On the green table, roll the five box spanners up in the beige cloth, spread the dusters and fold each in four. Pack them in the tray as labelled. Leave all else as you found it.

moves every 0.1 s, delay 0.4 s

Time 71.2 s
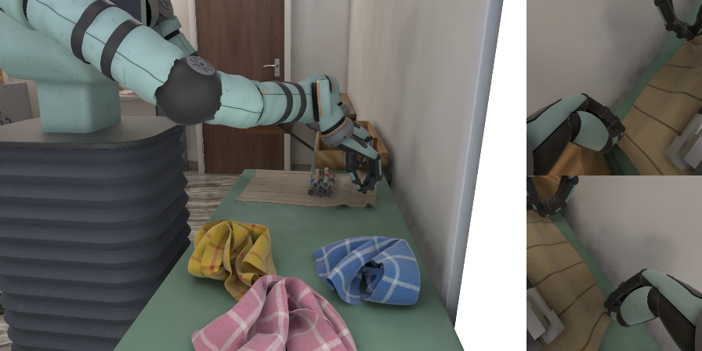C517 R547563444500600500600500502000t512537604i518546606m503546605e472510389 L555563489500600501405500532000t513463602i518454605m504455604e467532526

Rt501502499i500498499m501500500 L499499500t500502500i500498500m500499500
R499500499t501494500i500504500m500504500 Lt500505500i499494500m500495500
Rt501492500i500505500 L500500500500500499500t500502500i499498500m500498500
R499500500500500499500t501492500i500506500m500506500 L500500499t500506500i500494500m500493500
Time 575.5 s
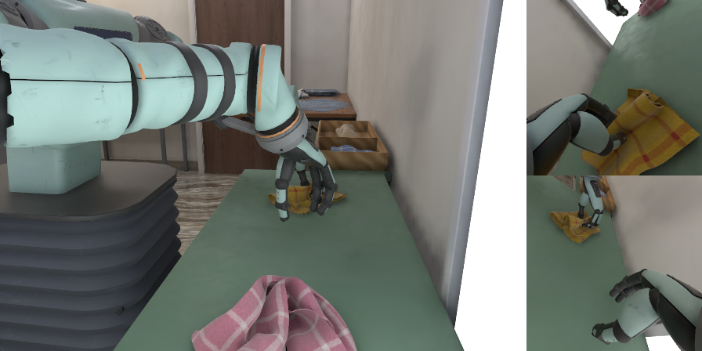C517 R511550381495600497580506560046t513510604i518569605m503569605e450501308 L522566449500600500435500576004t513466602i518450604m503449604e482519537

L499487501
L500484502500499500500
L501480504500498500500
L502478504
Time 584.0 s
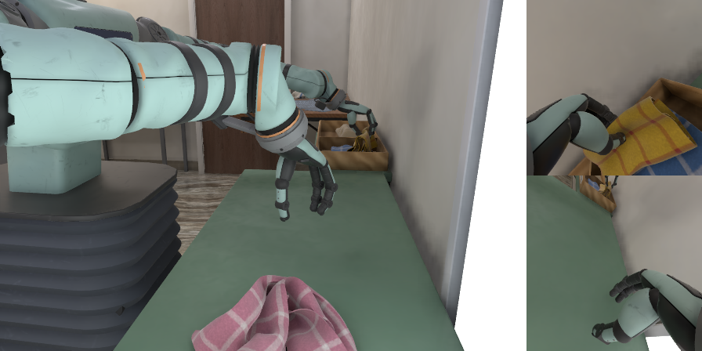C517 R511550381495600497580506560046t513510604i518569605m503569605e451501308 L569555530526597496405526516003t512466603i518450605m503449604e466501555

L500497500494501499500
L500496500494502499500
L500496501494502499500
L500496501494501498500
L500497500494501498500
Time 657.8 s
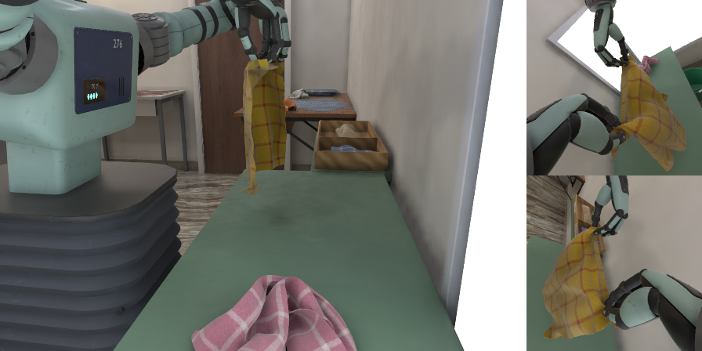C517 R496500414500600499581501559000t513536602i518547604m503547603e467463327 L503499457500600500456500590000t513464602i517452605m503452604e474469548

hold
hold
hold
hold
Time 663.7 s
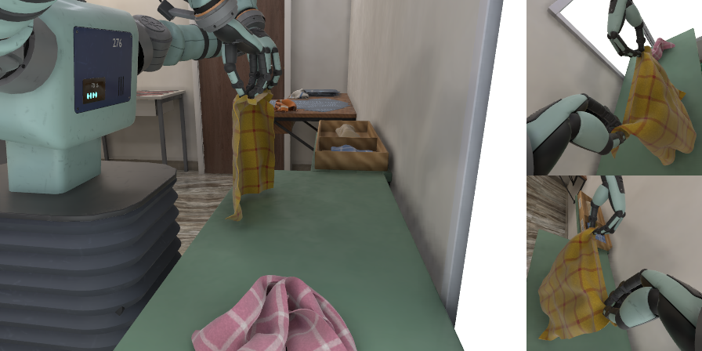C517 R491514414500600500581500558000t513536602i518548604m503547603e469471326 L498514458500600500435500576000t513464602i517452605m503452604e478488548

R514503494 L514503495
R514503495 L514503495
R515505495 L515505495500501500500e508514491
R515507494 L515507495
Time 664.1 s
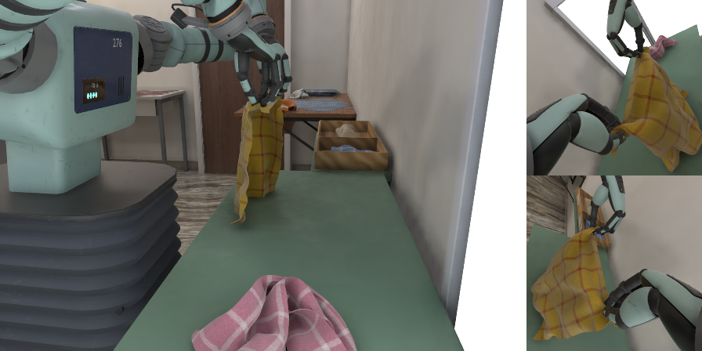C517 R497516412500600500581500558000t513536602i518548604m503547603e469474324 L504516456500600500436500577000t513464602i517452605m503452604e481492545

R515508494 L515508495500501499500
R515509494 L515508495500502499500
R515508495 L515508495
R514508495 L515508496501501499500
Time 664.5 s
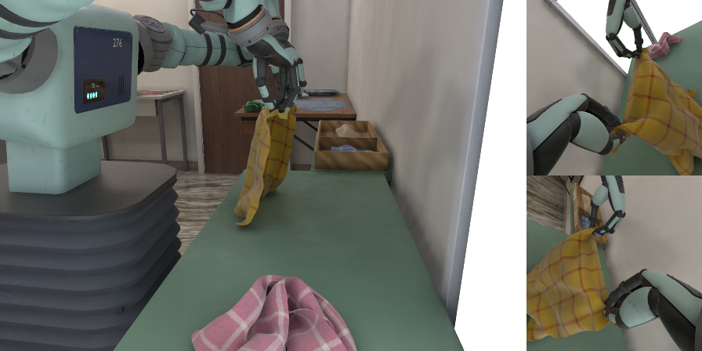C517 R504519410499600500581501558000t513536602i518548604m503546603e469478324 L511519454499600500438500578000t513464602i517452605m503452604e484497542

R513510495 L513509496500501499500
R512512496500500499500 L512511496500501500500
R511513496 L512513497
R511513496 L511513497500501499500
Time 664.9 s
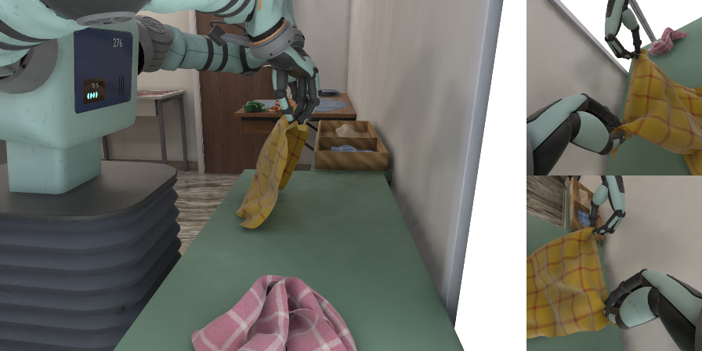C517 R512524408499600500581501558000t513536602i518548604m503546603e469482324 L519524452500600500440500580000t513464602i517452605m503452604e487502538

R511512497 L511512497
R510512497 L510511497
R506507498 L506506499
L501501500
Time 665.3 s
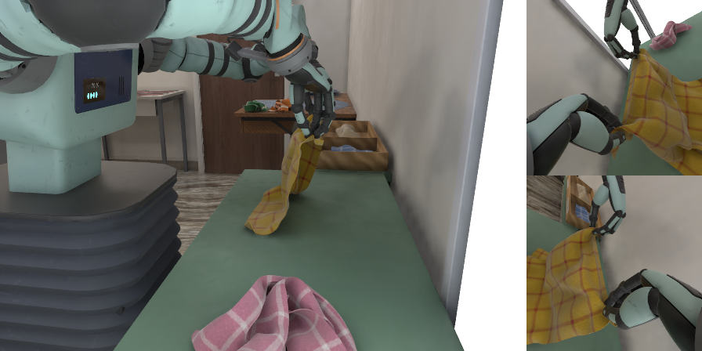C517 R518529406500600500581500558000t513536602i518548604m503546603e470487324 L525530450499600500441500580000t513464602i517452605m503452604e488507536

hold
hold
hold
hold
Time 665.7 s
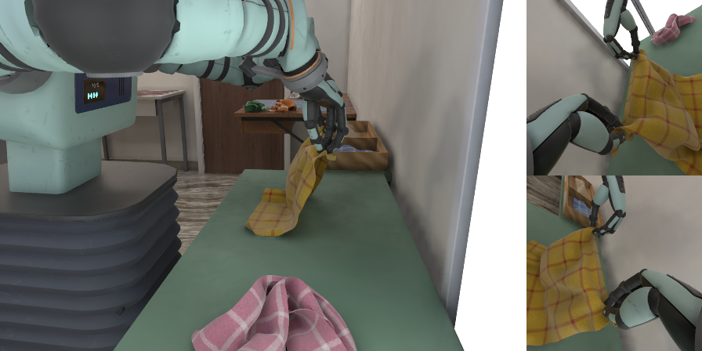C517 R522534405500600500581500558000t513536602i518548604m503546603e471490324 L529534449500600500441500581000t513464602i517452605m503452604e488509534

hold
hold
hold
hold
hold
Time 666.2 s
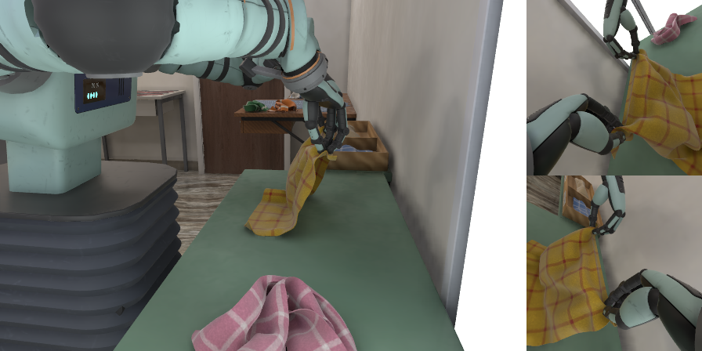C517 R521534405500600500581500558000t513536602i518548604m503546603e471490324 L528534449500600500441500581000t513464602i517452605m503452604e488509534

R505506498 L505506499500501500500
R511514497 L512513498
R513516497 L514516497500501500500
R514516497 L514517497e501516490
R513516498 L514516498e501516490
R513516498 L513516498500501499500
R512517497 L511517498
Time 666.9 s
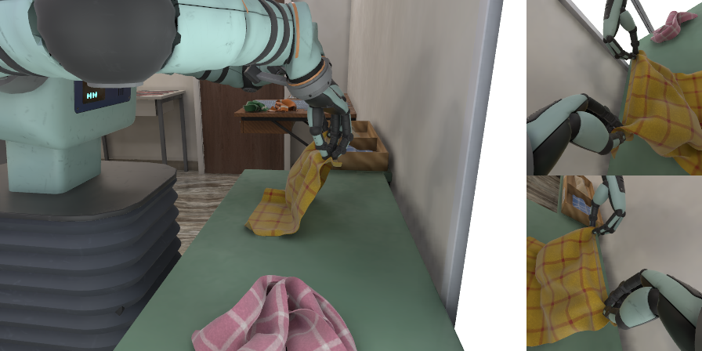C517 R525538405500600500581500558000t513536602i518548604m503546603e471494325 L532538449500600500442500581000t513464602i517452605m503452604e489513532

R511517497 L511517498500501500500
R511517498 L511517498500502500500
R511517498 L511517498
R510517498 L511517499500501499500
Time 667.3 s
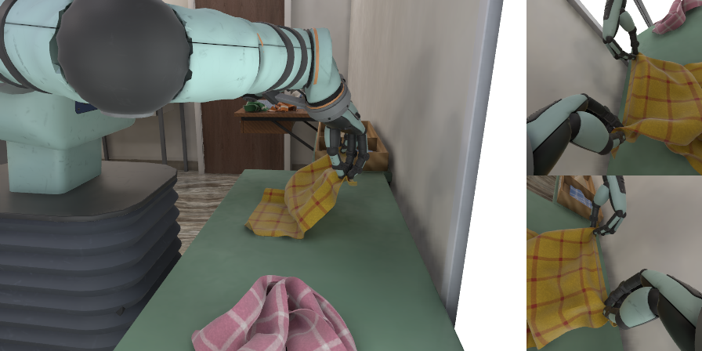C517 R532547404500600500581500558000t513536602i518548604m503546603e473499328 L539547447500600500443500582000t513464602i517452605m503452604e489519528

R510518498 L510516499500502499500
R509516498 L508515499
R507515498 L507515498500502499500
R507515498 L507515499
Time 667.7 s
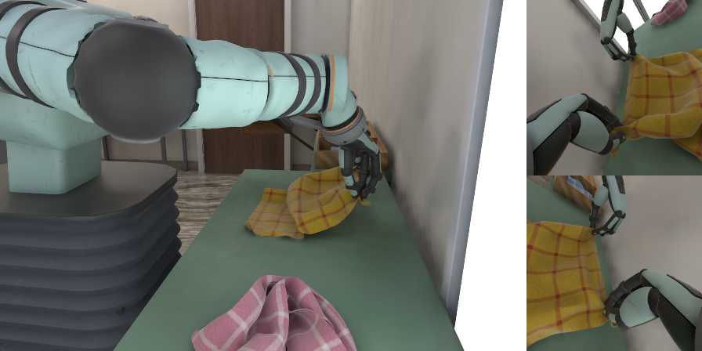C517 R537554403500600500581500558000t513536602i518548604m503546603e474504330 L544554447500600500445500584000t513464602i517452605m503452604e489523524

R506514498 L506514499501502500500
R504512499 L504511499
R502509499 L502508499
R500504500m500499500 L500504500
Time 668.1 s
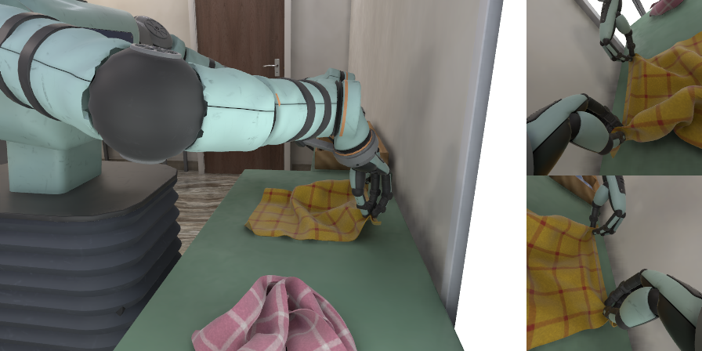C517 R541562402500600500581500558000t513536602i518548604m503546603e474509333 L548562446500600500448500585000t513464602i517452605m503452604e489526521

hold
hold
Rt501508497
Ri500493498 L499499500499500499500
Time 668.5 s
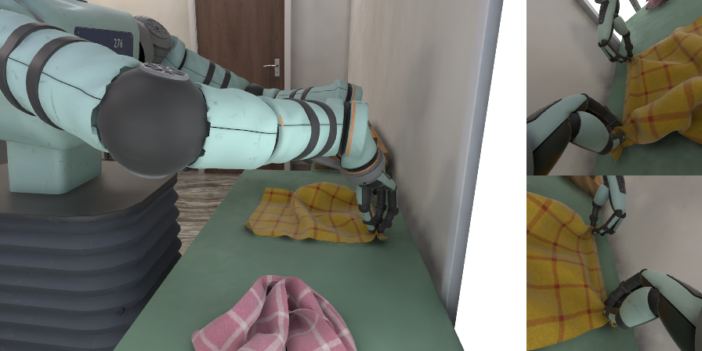C517 R543567402500600500581500558000t513536602i518548604m503546603e474511335 L550567446500600500449500586000t513464602i517452605m503452604e489528519

L499499500495500497500
L499500500492500495500
Ri499492497m500499500 L500501500491499494500
Rt501508497 L500501500491499495500
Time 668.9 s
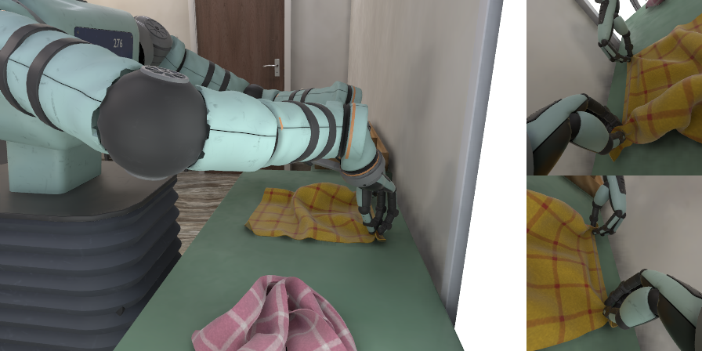C517 R543568402500600500581500558000t514537602i518548605m503546603e474512335 L550567445501600499449502586000t513464602i517452605m503452604e489528519

L499500500494500497500
hold
hold
Rm500499500
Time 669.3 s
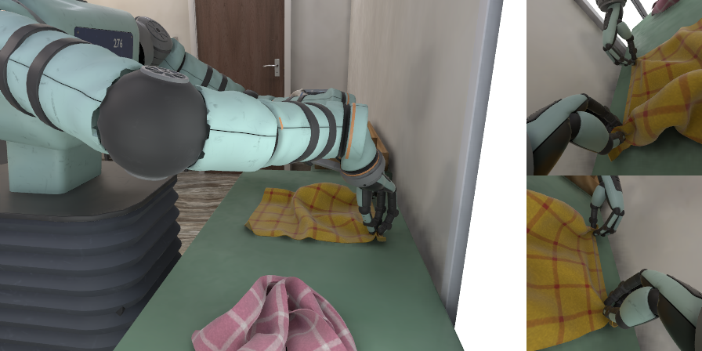C517 R543567402500600500581500558000t514537602i518547605m503545603e474512335 L551568445508599487449515585000t513464602i517452605m503452604e484533522

L499498500
Rt501509497
Ri499492497
L498498499
Rt501509496i499491497m501499500
L499498500
hold
Rm500498499
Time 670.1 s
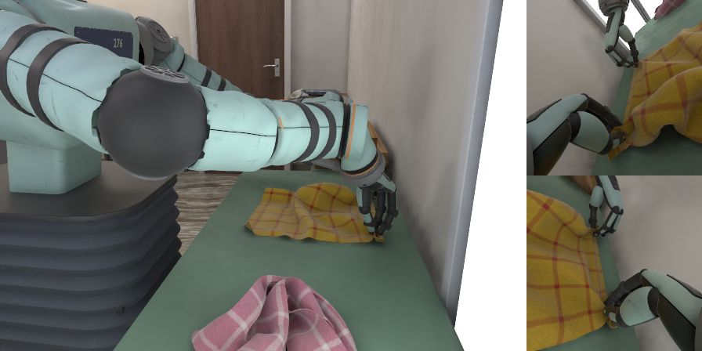C517 R543567402500600500581500558000t513538603i518548605m503545603e474511335 L551568445509598485449518584000t513464602i517452605m503452604e483534522

hold
L500499499
L500500498t501493497i500508497
Rm500499500 L500500498t501498500i500504499m501501500
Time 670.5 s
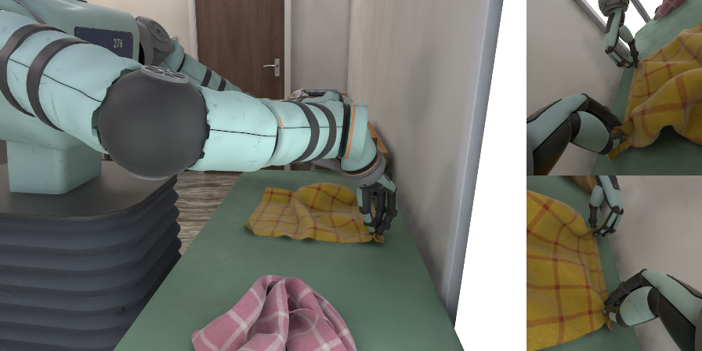C517 R543567402500600500581500558000t513537603i517548605m504544604e474511335 L550568445509598485449518584000t513464602i517452605m503452604e483534522

Lt500506502i500498500m500497501
L499499498t500508502i500496500
Ri500491496 L500499498t500511502i500493501m500495501
L500499499t500507501i500495501
L500499500t500506500i500496500m500496500
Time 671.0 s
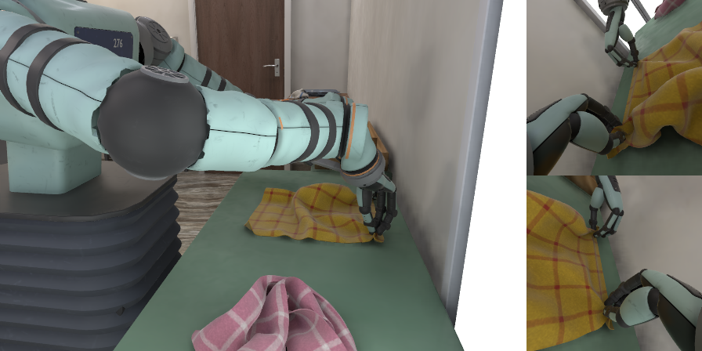C517 R543567402500600500581500558000t513537603i517547605m504544603e474511335 L551569444509598485449517584001t513466603i518452605m504451604e484534521

Ri499491497 L500500500t499506500i500498500
L501500500t499507500i500497500m500496500
Lt499508500i500497500
L501500501t499510501i500496500m500496500
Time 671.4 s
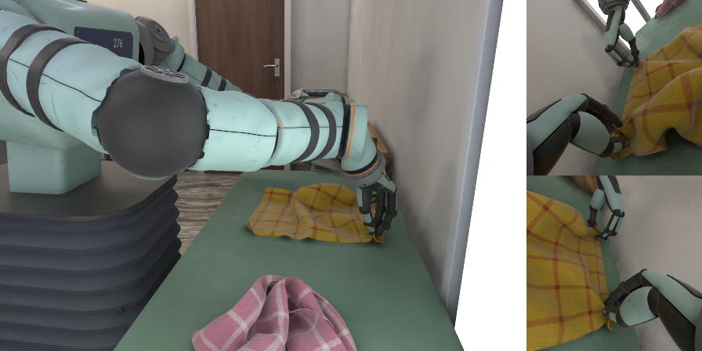C517 R543567402500600500581500558000t513537603i518547605m504543603e474511335 L551569444509598485449518584015t513474604i518446605m503446605e484534521

Rt501510496 L501500503t499509501
L501500506t499511501i500496500m500496500
L501501507
L501501506t499511500i500496500m500496500
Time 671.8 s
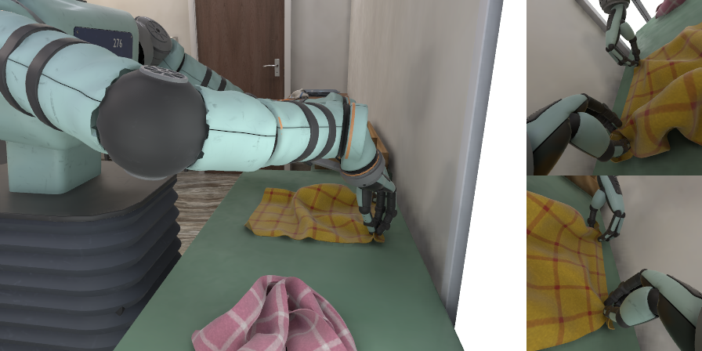C517 R543567402500600500581500558000t513537603i518547605m504543603e474511335 L552569444509598485449517584022t513478604i518443605m503443605e484534520

L501501506t499511500
L501501508
L501501510
L501501511
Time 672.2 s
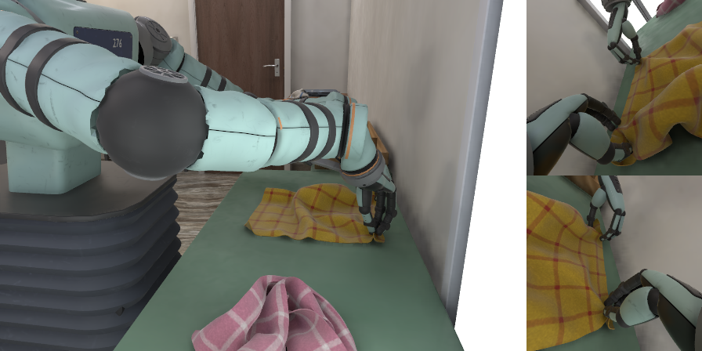C517 R543567402500600500581500558000t513537603i518547605m504543603e474512335 L553568446509598485449517584031t513483604i518439605m503438605e484533521

L501501512t498505501
L500502511t498504501
L500502511t498503501
L500502510t498504501
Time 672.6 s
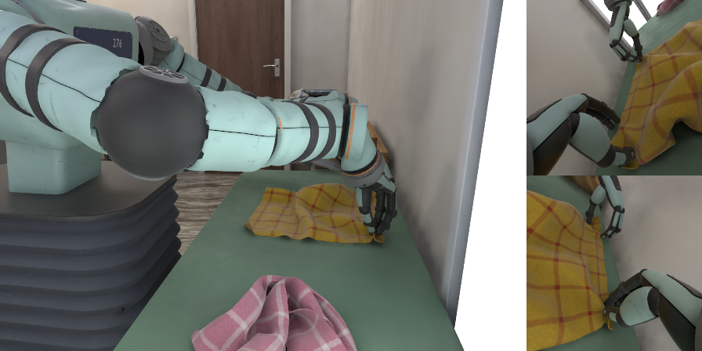C517 R543567402500600500581500558000t513537603i518547605m504543603e474512335 L554568449509598485449517584039t513488604i518436605m503436605e484532523

Ri499490496 L500502506t497504501
hold
Lt496506500
hold
